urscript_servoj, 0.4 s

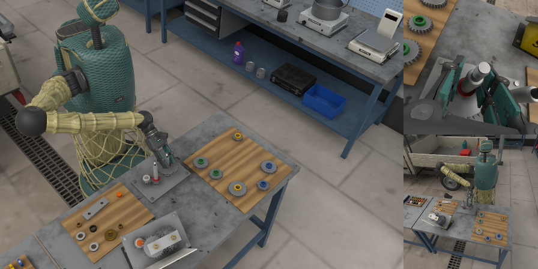R joints 120 34 59 130 -128 -66 102, 693 -33 114, 71 8 -70, 11 -99 0, 30. Torso joints 573. Base. Camera 1598 -658 1455, -51 47 -72, 64 77 5
servoj([2.1016, 0.5954, 1.0363, 2.2673, -2.2260, -1.1511, 1.7796])
rq_move(186)
set_torso([0.573])
set_base([0.000, 0.000, 0.0000])

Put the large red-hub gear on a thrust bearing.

servoj([2.0474, 0.5880, 1.0170, 2.2692, -2.2914, -1.1557, 1.8132])
rq_move(209)
set_base([0.000, 0.000, -0.0001])
